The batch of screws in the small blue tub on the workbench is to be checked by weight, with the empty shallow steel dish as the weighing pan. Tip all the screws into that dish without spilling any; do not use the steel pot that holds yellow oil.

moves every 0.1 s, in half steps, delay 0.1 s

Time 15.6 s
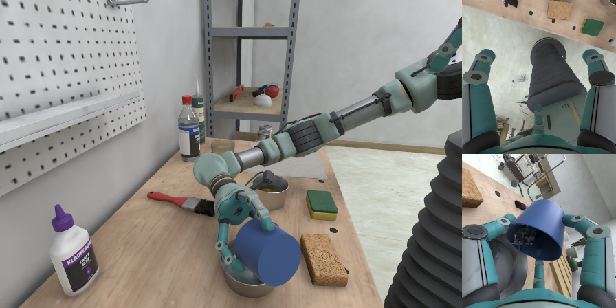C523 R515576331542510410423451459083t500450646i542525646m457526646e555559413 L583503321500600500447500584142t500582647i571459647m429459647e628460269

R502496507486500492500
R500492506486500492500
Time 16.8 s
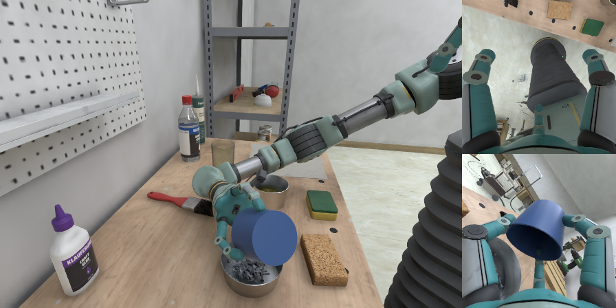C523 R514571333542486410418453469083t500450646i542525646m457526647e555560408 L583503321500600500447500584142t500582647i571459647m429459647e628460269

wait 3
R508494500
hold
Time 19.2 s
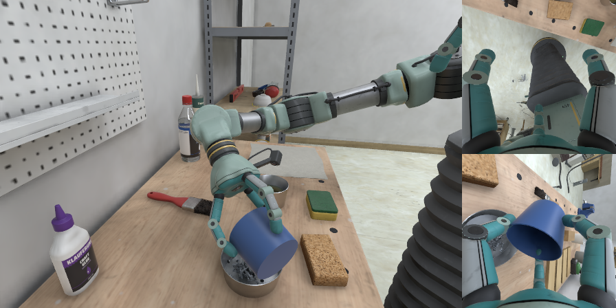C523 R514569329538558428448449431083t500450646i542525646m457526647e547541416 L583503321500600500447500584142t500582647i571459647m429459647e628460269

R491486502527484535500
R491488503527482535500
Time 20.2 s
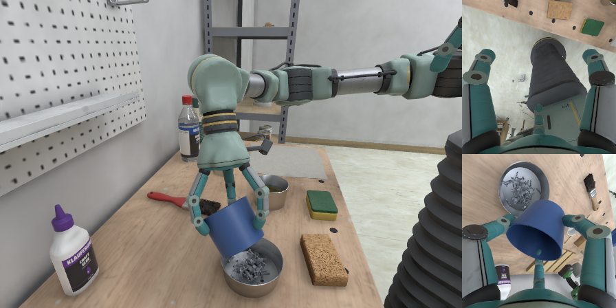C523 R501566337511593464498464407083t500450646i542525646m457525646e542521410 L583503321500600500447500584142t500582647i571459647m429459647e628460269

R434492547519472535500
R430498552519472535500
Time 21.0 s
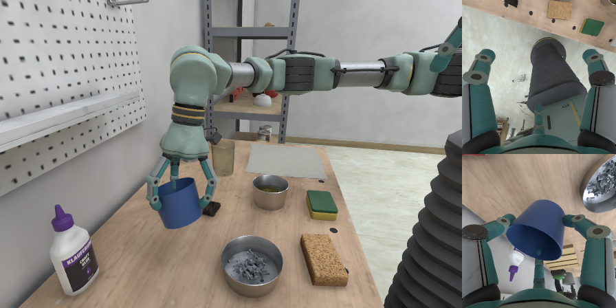C523 R474568355482597484540492409083t500450646i542525646m457525646e541515408 L583503321500600500447500584142t500582647i571459647m429459647e628460269

R430544554516468532500
R438552546514472529500
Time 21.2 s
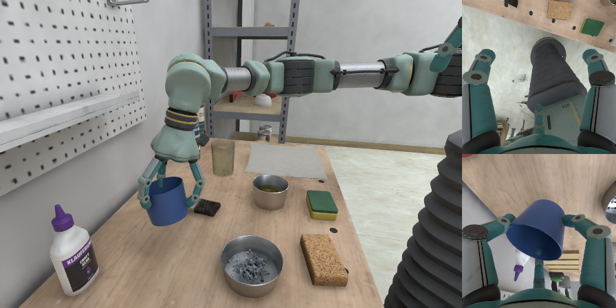C523 R466571360474596486549501413083t500450646i542525646m457526647e541516408 L583503321500600500447500584142t500582647i571459647m429459647e628460269

R449560539512474524500
R465562527509480519500
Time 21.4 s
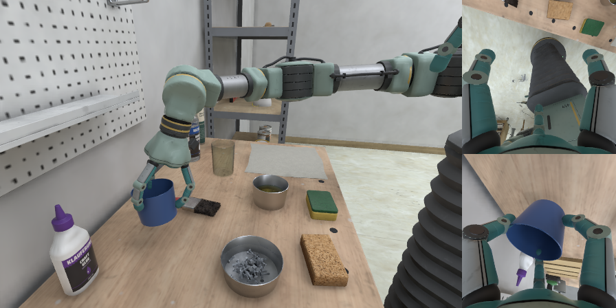C523 R460575365467594488556509418083t500450646i542525646m457526647e542519408 L583503321500600500447500584142t500582647i571459647m429459647e628460269

R478558517507486512500
R491546510
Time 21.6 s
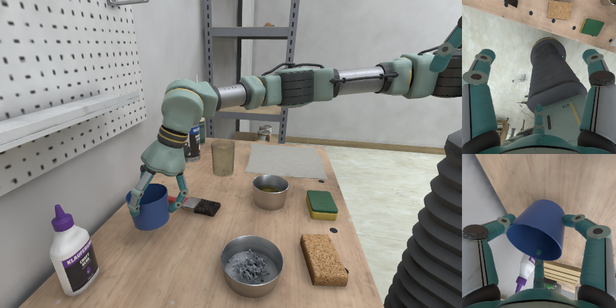C523 R455583368462592488562516423083t500450646i542525646m457526646e542524406 L583503322500600500447500584142t500582647i571459647m429459647e628460269

R499530504501498504500
R504516501
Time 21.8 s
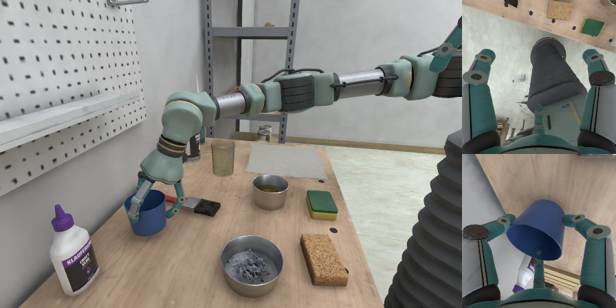C523 R454587369460591489563518425083t500450646i542525646m457526646e542526404 L583503321500600500447500584142t500582647i571459647m429459647e628460269

hold
hold
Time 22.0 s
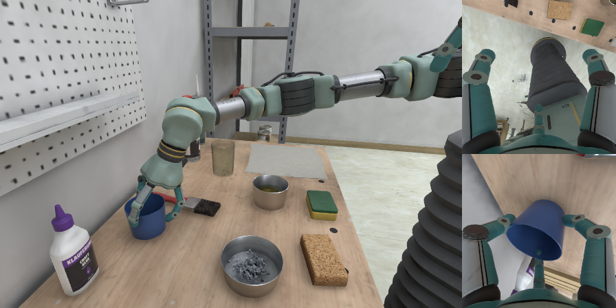C523 R453588369460591488563518425083t500450646i542525646m457526646e542527405 L583503321500600500447500584142t500582647i571459647m429459647e628460269

hold
hold
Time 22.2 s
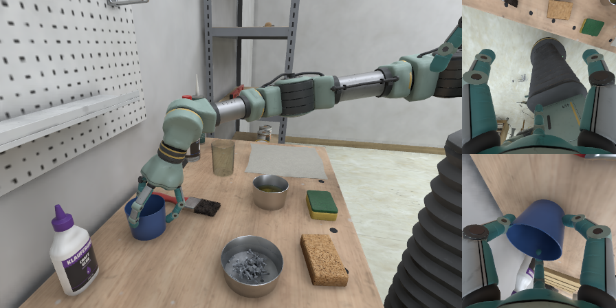C523 R453589369460591488563518424084t500450646i542525646m457526647e542527405 L583503321500600500447500584142t500582647i571459647m429459647e628460269

Rt499508500i488493499m514491498
Rt500501500i500500501m500500501
Rt500499500i501501500m499501500
Rt500497500i502501500m498501500
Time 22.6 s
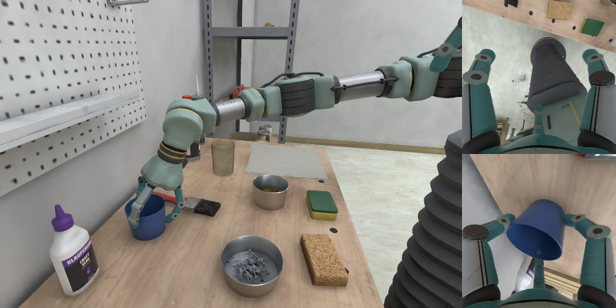C523 R453589369460591488563518424085t500449647i543526647m456527647e542527405 L583503321500600500447500584142t500582647i571459647m429459647e628460269

Rt500496500i502501500m497501500
Rt500492500i507504500m494503500
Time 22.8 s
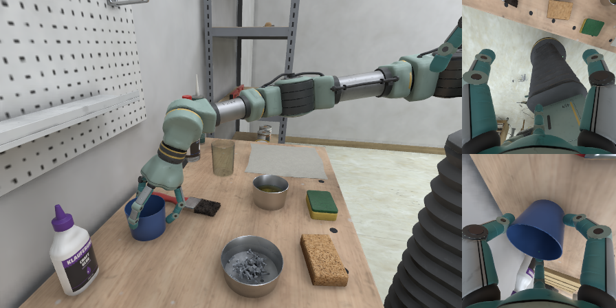C523 R453589369460591488563518424088t500448647i544527647m455528647e542527405 L583503321500600500447500584142t500582647i571459647m429459647e628460269

Rt500488500i512506500m489505500
hold
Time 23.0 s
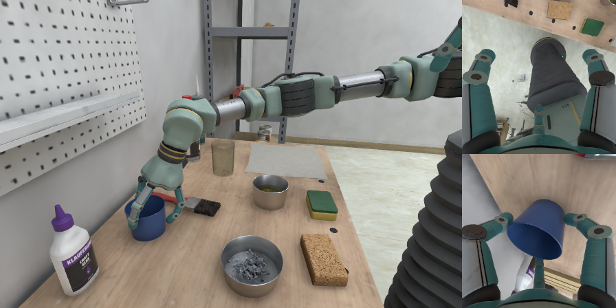C523 R453589369460591488563518424094t500444647i546528647m452529647e542527405 L583503321500600500447500584142t500582647i571459647m429459647e628460269

Rt500495500
hold
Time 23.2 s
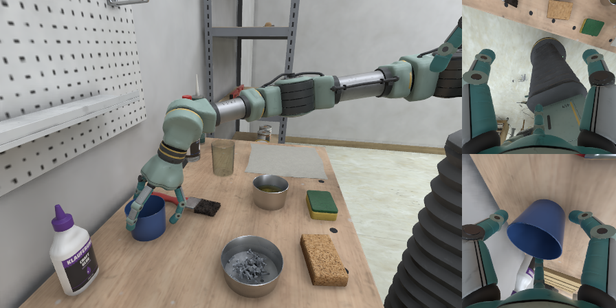C523 R453589369460591488563518424111t500436647i554532647m445532647e542527405 L583503321500600500447500584142t500582647i571459647m429459647e628460269

hold
hold
R508484500
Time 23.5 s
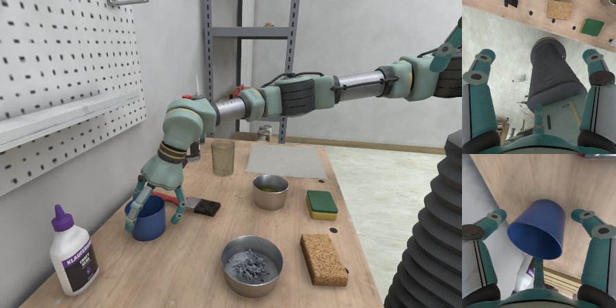C523 R453589369460591488563518424114t500435647i556533647m444533647e542527405 L583503321500600500447500584142t500582647i571459647m429459647e628460269

R514466502
R522438504
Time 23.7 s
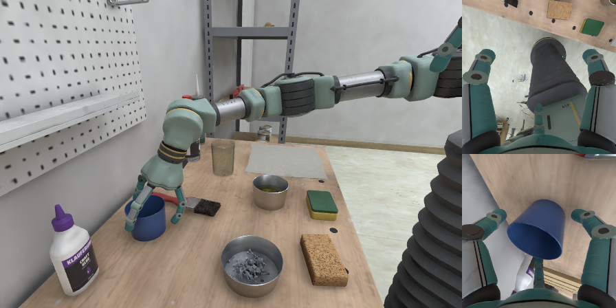C523 R453589369460591488563518424114t500435647i556533647m443533647e542527405 L583503321500600500447500584142t500582647i571459647m429459647e628460269

R530412505
R539394508
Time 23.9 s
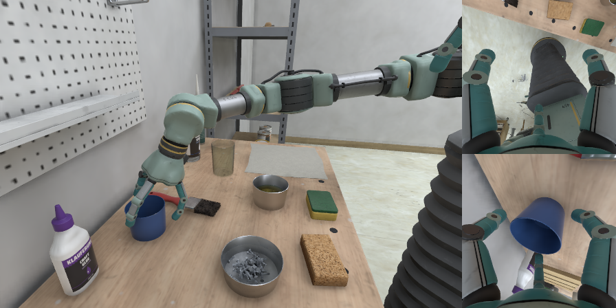C523 R455585369459591489563519424114t500435647i556533647m443533647e542525408 L583503321500600500447500584142t500582647i571459647m429459647e628460269

R549388510
R555392512
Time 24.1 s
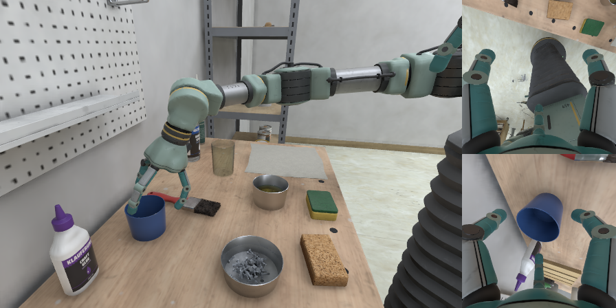C523 R458574370459591489563519424114t500435647i556533647m443533647e543518417 L583503322500600500447500584142t500582647i571459647m429459647e628460269

R557404511
R555422510
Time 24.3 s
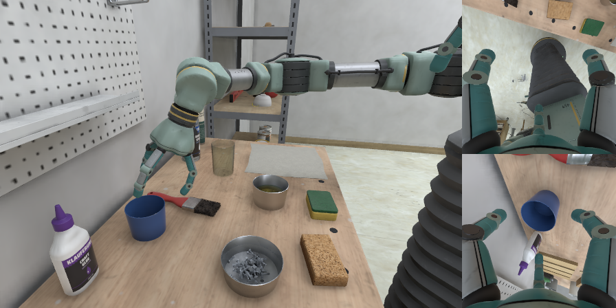C523 R462566371459590489563519424114t500435647i556533647m443533647e543516420 L583503322500600500447500585142t500582647i571459647m429459647e628460269

R552440509
R540460506
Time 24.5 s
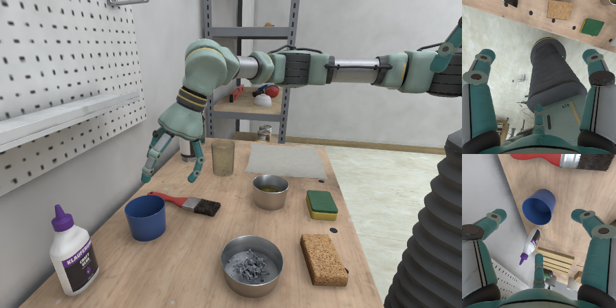C523 R466559372459590488563519424114t500435647i556533647m443533647e544512425 L583503322500600500447500585142t500582647i571459647m429459647e628460269

R524478503
hold
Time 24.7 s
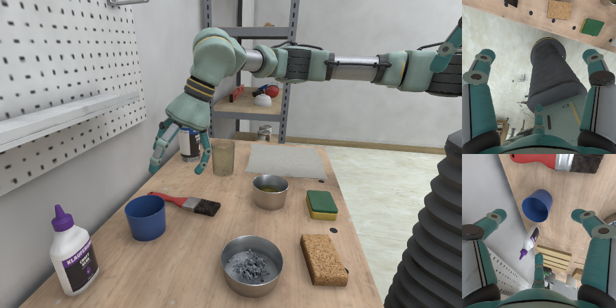C523 R470555373459590488563519424114t500435647i556533647m443533647e545510429 L583503321500600500447500584142t500582647i571459647m429459647e628460269

hold
hold
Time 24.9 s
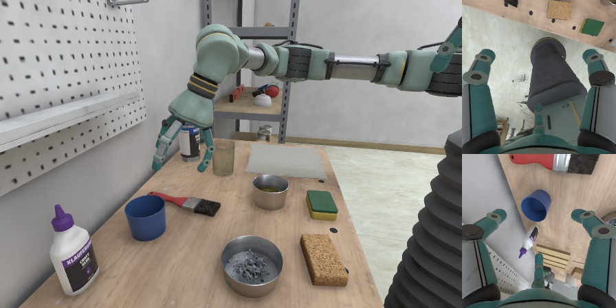C523 R471555373459591489563519424114t500435647i556533647m443533647e545510429 L583503322500600500447500584142t500582647i571459647m429459647e628460269

hold
hold
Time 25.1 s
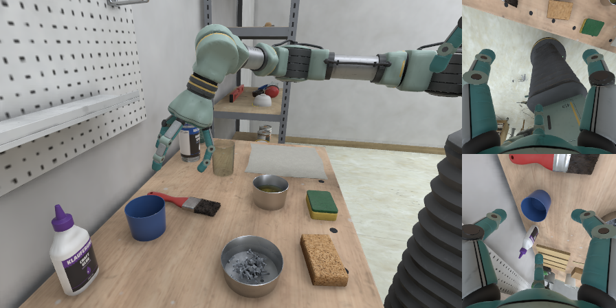C523 R471555373460591489563519424114t500435647i556533647m443533647e545510429 L583503321500600500447500584142t500582647i571459647m429459647e628460269

R502496499
R501496498
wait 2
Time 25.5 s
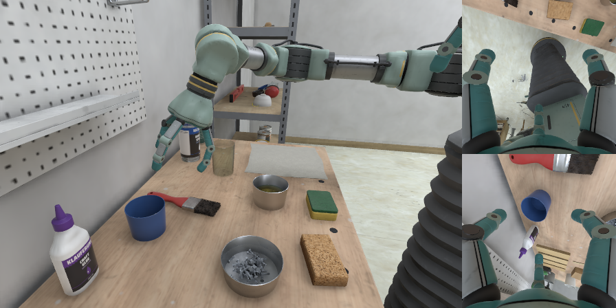C523 R471555373459591489563519425114t500435647i556533647m443533647e545510429 L583503322500600500447500584142t500582647i571459647m429459647e628460269

hold
hold
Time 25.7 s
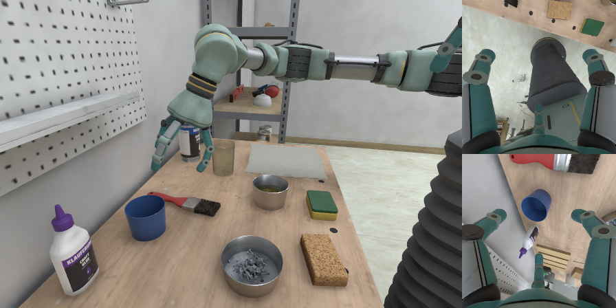C523 R470555373460591489563519425114t500435647i556533647m443533647e545510429 L583503321500600500447500585142t500582647i571459647m429459647e628460269

hold
hold
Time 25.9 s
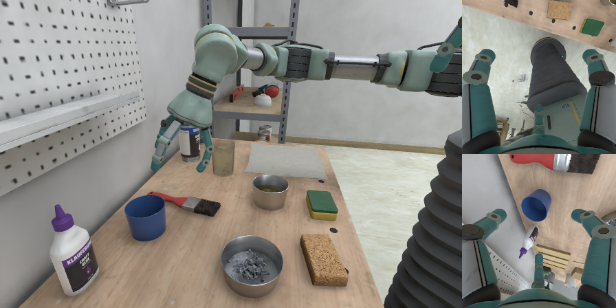C523 R470555373459591489563519425114t500435647i556533647m443533647e545510429 L583503321500600500447500584142t500582647i571459647m429459647e628460269

hold
hold
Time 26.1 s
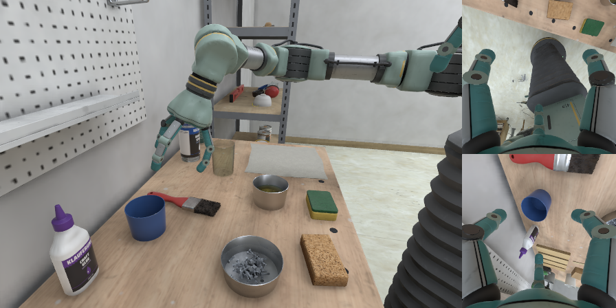C523 R470555373459591489563519425114t500435647i556533647m443533647e545510429 L583503321500600500447500584142t500582647i571459647m429459647e628460269

hold
hold
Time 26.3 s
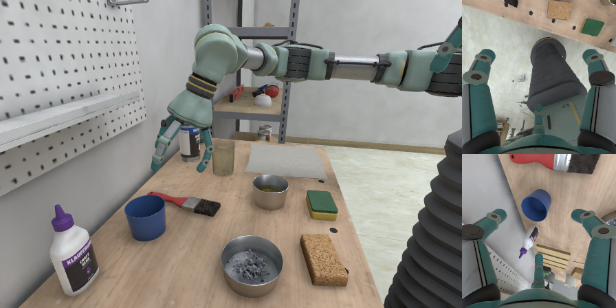C523 R470555373459591489563519425114t500435647i556533647m443533647e545510429 L583503321500600500447500584142t500582647i571459647m429459647e628460269

done
